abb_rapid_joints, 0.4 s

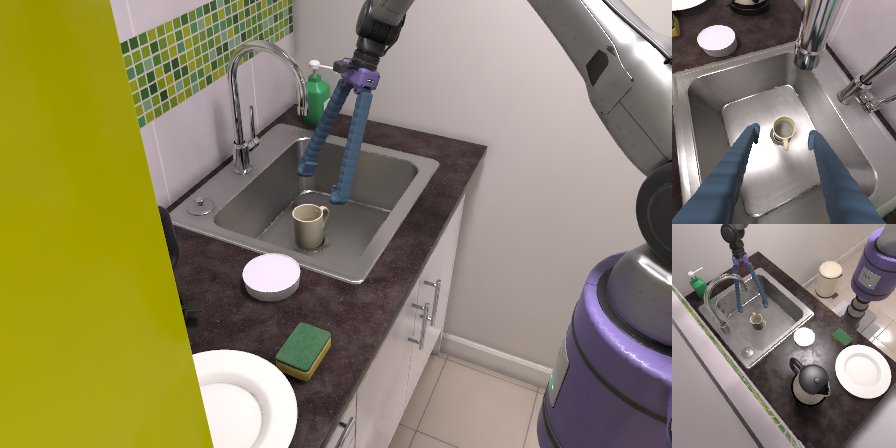R joints 37 58 79 31 50 -119, 776 -363 902, 20 34 -92, 87 -50 0, 128. Torso joints 283. Camera 203 732 1717, 35 -71 -61, -90 -44 0
MoveAbsJ [37.0,57.9,79.2,30.5,49.9,-118.6], vmax, fine, tool0;
g_MoveTo 127.9;
Set_torso [282.7];

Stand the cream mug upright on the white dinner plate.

MoveAbsJ [35.5,61.5,79.2,32.5,46.4,-119.9], vmax, fine, tool0;
